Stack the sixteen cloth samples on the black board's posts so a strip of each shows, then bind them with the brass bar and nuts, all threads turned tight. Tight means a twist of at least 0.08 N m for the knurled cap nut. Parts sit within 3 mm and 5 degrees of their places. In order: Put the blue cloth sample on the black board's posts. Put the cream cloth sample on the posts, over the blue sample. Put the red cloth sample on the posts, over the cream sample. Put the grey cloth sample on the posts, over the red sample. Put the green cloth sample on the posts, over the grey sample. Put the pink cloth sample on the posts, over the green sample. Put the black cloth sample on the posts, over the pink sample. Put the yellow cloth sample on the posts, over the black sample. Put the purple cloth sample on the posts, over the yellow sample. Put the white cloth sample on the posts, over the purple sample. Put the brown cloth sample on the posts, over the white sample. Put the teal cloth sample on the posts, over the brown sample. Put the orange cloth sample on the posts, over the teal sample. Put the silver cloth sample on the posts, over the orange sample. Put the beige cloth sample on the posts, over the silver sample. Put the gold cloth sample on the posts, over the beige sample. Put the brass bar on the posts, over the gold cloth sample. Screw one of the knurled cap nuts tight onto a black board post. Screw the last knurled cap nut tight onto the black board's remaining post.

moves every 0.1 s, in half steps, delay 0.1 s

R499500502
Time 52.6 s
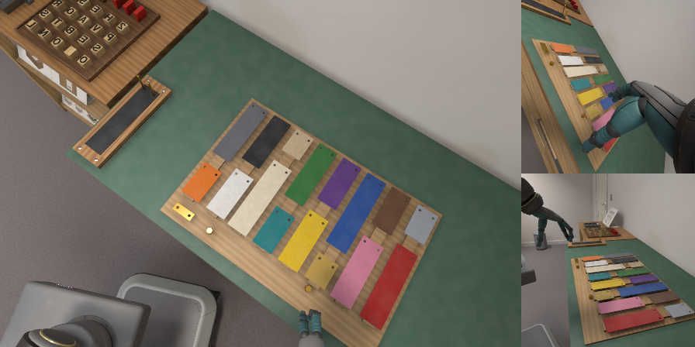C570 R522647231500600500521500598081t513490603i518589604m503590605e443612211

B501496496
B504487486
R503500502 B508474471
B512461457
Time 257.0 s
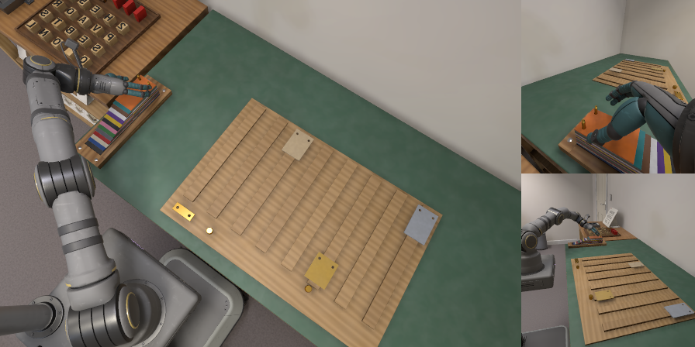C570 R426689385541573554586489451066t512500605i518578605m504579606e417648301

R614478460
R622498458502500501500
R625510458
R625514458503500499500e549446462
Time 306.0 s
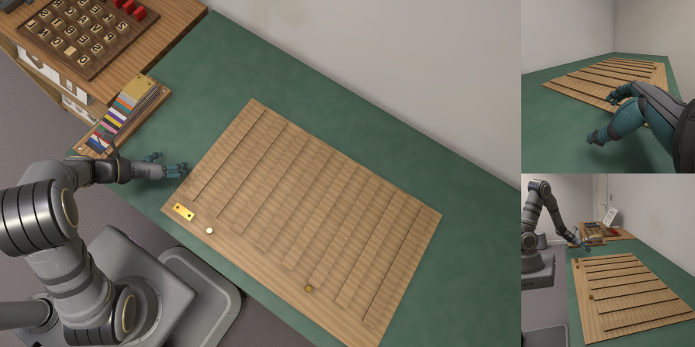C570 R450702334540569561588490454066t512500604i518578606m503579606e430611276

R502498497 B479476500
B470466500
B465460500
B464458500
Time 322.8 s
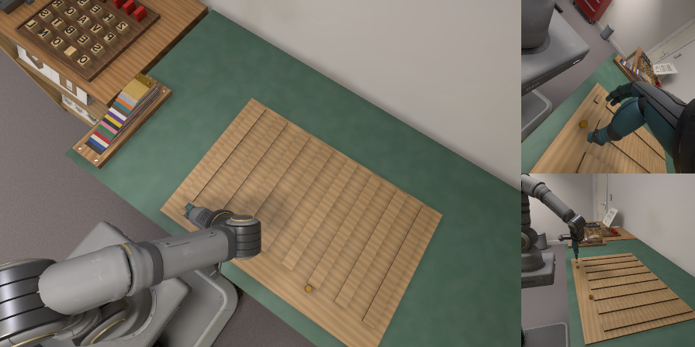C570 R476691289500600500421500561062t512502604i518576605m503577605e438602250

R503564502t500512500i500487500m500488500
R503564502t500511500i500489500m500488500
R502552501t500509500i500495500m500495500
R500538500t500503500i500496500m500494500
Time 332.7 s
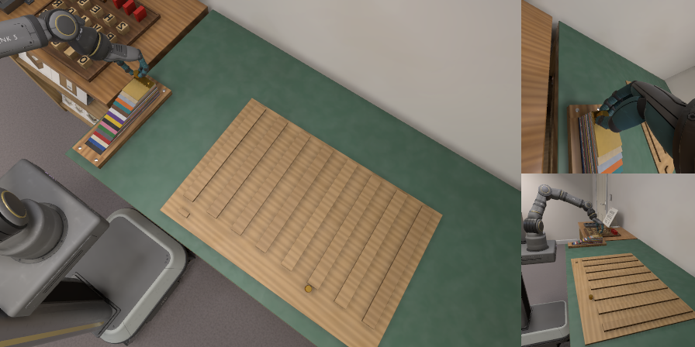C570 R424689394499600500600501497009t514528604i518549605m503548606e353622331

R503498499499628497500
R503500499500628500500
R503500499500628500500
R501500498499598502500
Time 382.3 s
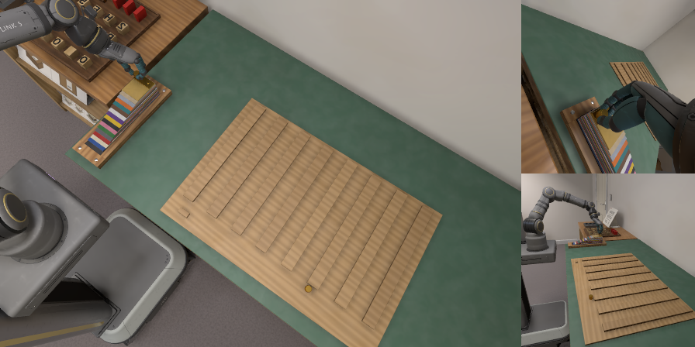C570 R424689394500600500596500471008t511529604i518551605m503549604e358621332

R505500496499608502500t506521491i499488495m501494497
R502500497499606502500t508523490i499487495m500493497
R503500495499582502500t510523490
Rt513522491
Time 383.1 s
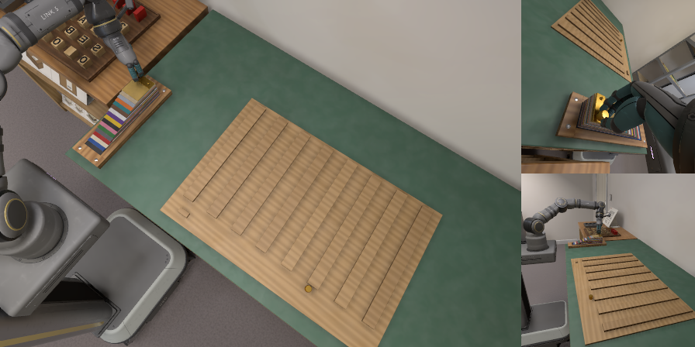C570 R424690394500600500549500413006t505530603i518548604m503549604e370639347

hold
R500498496500508500500t513521491i499490496m500494497
R500498496500506500500t507510498i499496499m500497499
R500498496502474501500t500499500i499500500m500501500
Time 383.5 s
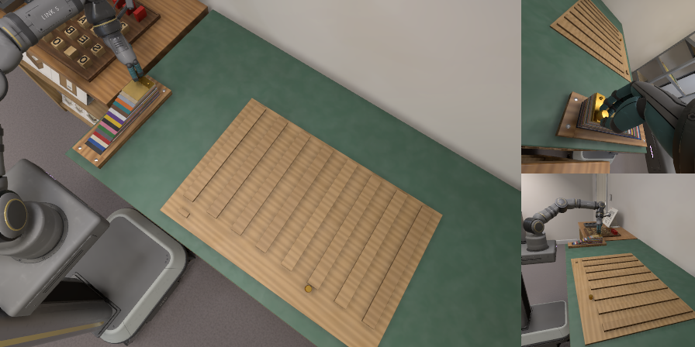C570 R424690394500600500548500412006t506530603i519548604m503549605e370639347

R502498497502432501500i499501500e439452469
R499498497500400500500t501499500i500502500m500502500
R498498499500388500500t501499500i500502500m500503500
R498498499500386500500t500497500i500504500m500504500
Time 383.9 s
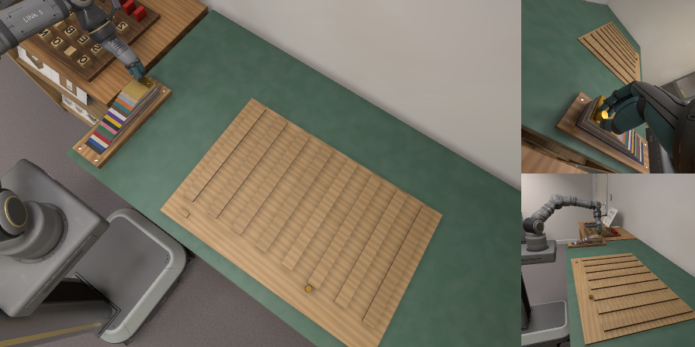C570 R424689394500600500578500437011t505527604i519550605m503550605e363633343

R498500499500390500500t504494500i500507500m500505500
R498500499498422499500t505495500i499507500
R498500499t506497501i499503501
R500500500500488500500m500502501
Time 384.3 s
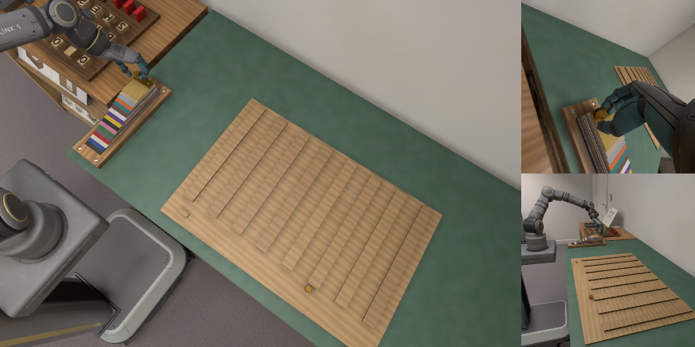C570 R424689393500600500599500489022t509522604i518557605m503555605e357620331

hold
Rt501500500i500499500
Rt501504500i500496500m500497500
Rt501506500i500494500m500494500
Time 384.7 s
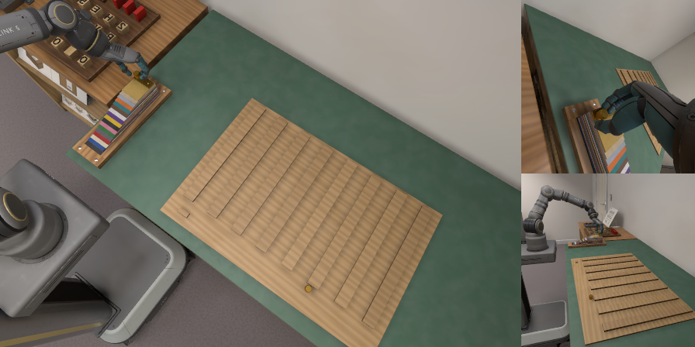C570 R424689393500600500600500492022t512522604i518556606m503556606e357619330

Ri500494500
Rt501505500i500494500m500494500
Rt500505500i500499500m500494500
Rt500500499m500494500
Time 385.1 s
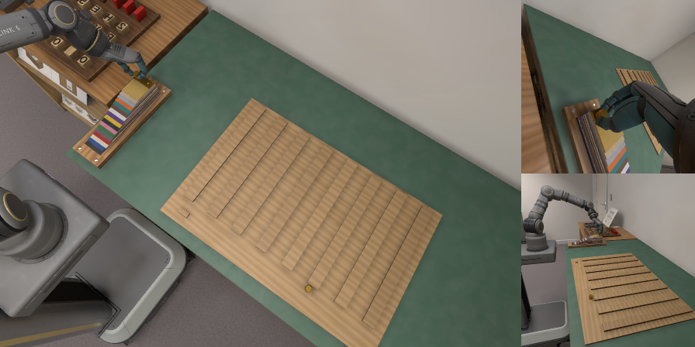C570 R424689393500600500600500492012t513527605i518552606m503550606e357619330

Rt500504499i500493498m501498499
Rt501513496i499487496m501496497
R500500500500506500500t502519493i499484494m501495496
R502498501500536500500i499486495
R503498499500570500500
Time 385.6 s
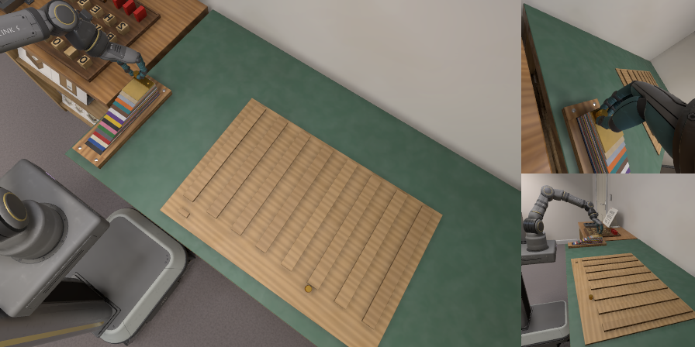C570 R424689393500600500600500491009t513528604i518551606m504548605e357619330

R504498500500596500500t502517494i498486495m500495498
R504498498500606500500t504518493
R504500498500608500500t506517494
R502500497500600500500t509518494m501493497
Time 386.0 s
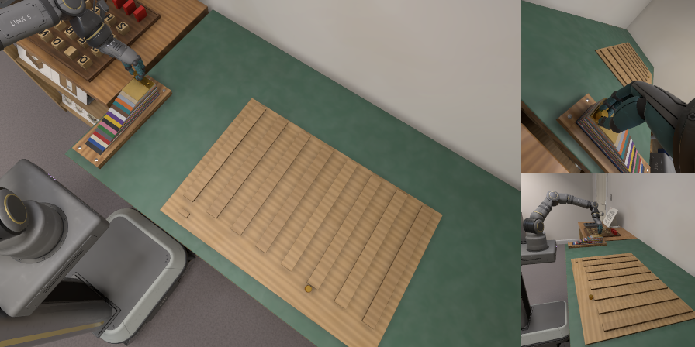C570 R424689394500600500583500445008t508529604i518549606m503549605e360629340

R502500497499570502500t511520492i499486494m501492496
R500498496499536502500t513523491i498485494m501491496
R500498496t514524490i498486494
Rt515525490
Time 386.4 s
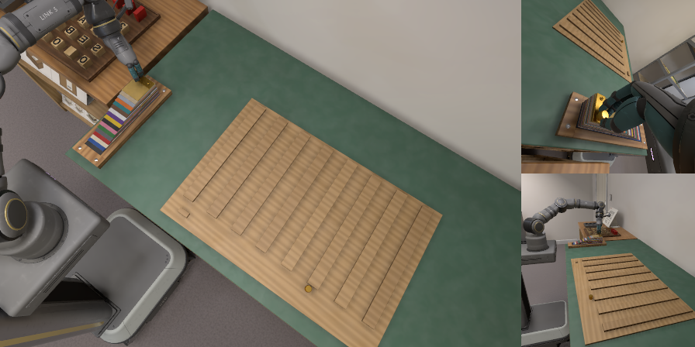C570 R424690394500600500550500413006t505529604i519547605m504549605e369639347

hold
Rt512519493i499489496m500493497
R500498496500506500500t504506499i499496499m500498499
R500498496500504500500t500499500i499501500m500501500
R501498498500472500500t500498500i499502500m500501500
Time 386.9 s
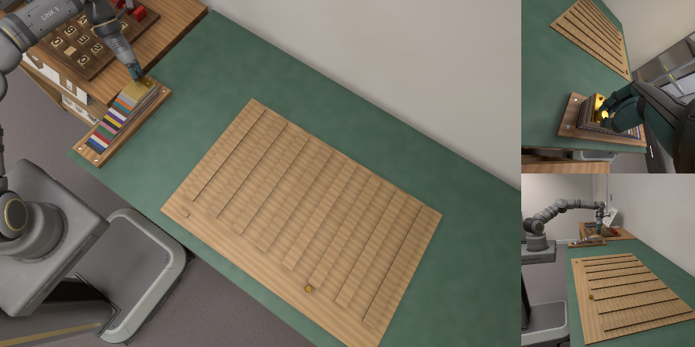C570 R424689394500600500548500412007t505529604i519547606m504549605e370639347

R500498500502430501500t501498500i499502500m500502500
R500498500502400501500t501498500i500502500m500503500
R498498499500388500500t502495500i500506499m500506500
R498500499498386499500t505495500i500508499m500506500
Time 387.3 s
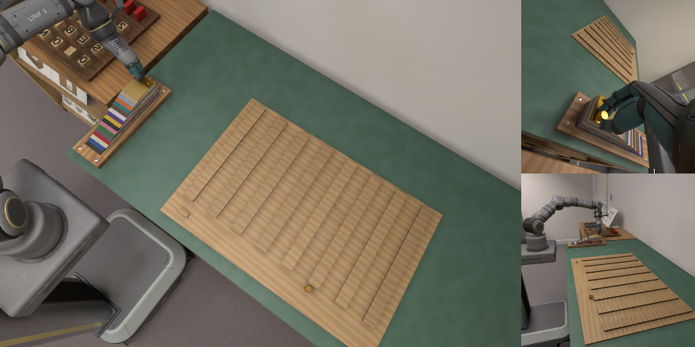C570 R424689394500600501572501431013t505526604i518550606m504551606e363633343

R498500499498392499500t506497501i500506500
R498500499500422500500t505499500i499502500
R498500499t503500500
Rt502500500m499500500
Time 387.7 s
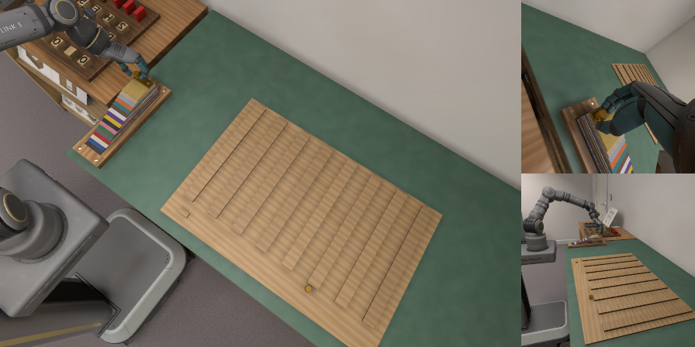C570 R424689393500600500599500489023t511522604i518557605m504557606e358619330

hold
hold
Rt501503500i500498500m500497499
Rt501505500i500496500m500494500
hold
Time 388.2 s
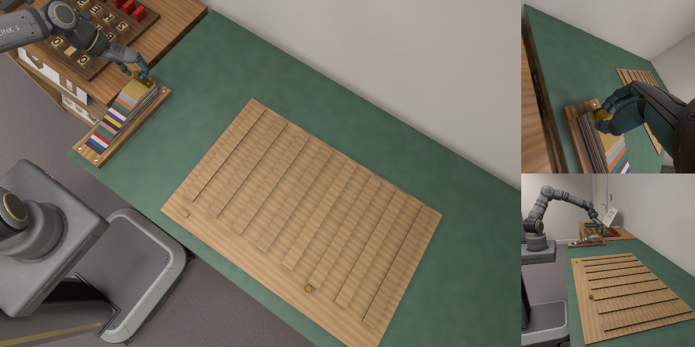C570 R423689393500600500600500492022t512522604i517556605m503556605e357619329

Rt500504500i500496500m500495500
Rt500504500i500495500m500494500
Rt500504500i500501500m500494500
Rt500501500i500499500m500499500
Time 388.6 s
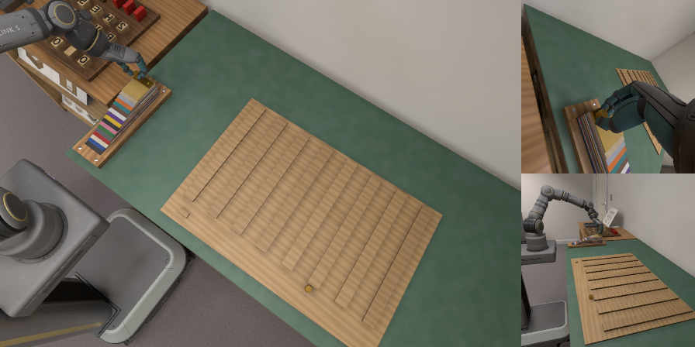C570 R424689393500600500600500491012t513527604i517553606m503550606e357619330

Rt501509497i500493498m500498498
Rt502516494i500488496m501496497
Rm501495497
R503500499500506500500t501516494i499488496m501494497
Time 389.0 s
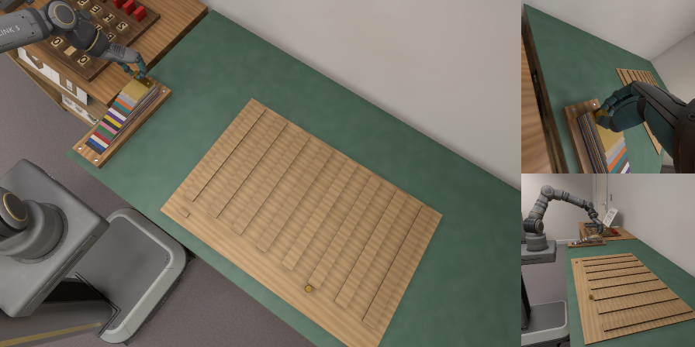C570 R423689393500600500600500491009t513529604i518551605m504549605e357619330

R504498500500536500500
R504498500500570500500t501516494i499488496
R504498500500596500500t502517493i499487495m500494497
R504498498500604500500t504519493m500493497
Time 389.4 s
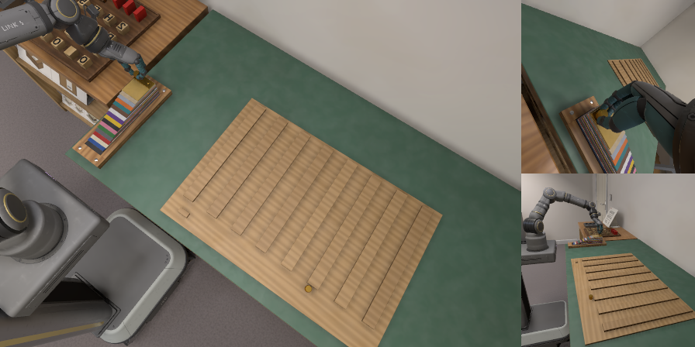C570 R424689394500600500594500466009t511529604i518550605m504549605e357622333

R504500498500608500500t506521492i498487495m500491497
R502500497500602500500t509523490i498486494m500491496
R502500497499572502500
R502498497499536502500t513523491
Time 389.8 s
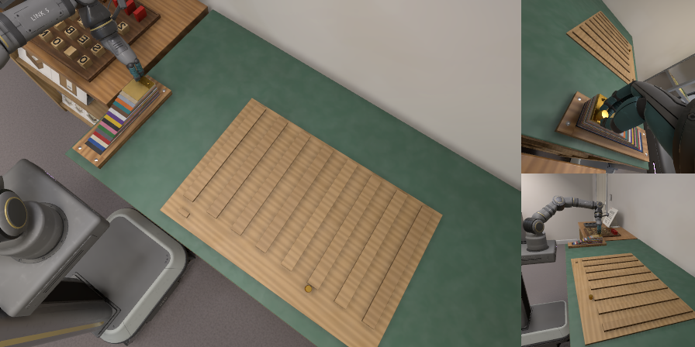C570 R424690394501600500557500418006t505530603i518548605m503548605e366636345

R500498496t516522491
hold
hold
Rt515523490i499485494m500497498
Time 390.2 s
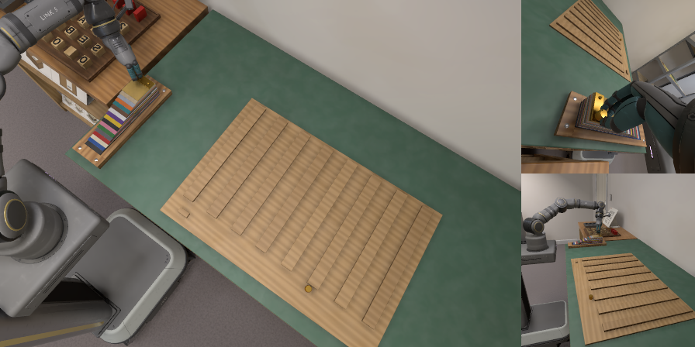C570 R424690393500600500549500413004t507530603i517550605m503544604e370639347

Rt510514495i500491497m500498499
Rt502502499i500498499m501500500
Rt500499500i500501500m500501500
Rt500499500m500502500
Rt500498500i500502500m500503500
Rt501498500i500502500m500503500
Rt503492500i500508500m500510501
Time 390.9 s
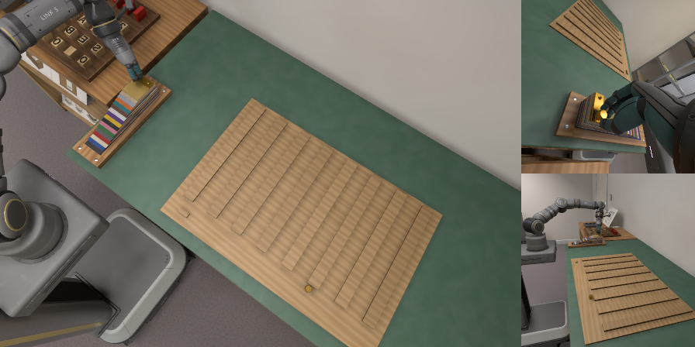C570 R424689393500600500549500413011t505527603i518552605m503548604e370639347

Rt506490501i500508500m500513501
Rt506492501i500505500m500510501
Rt504497501
hold
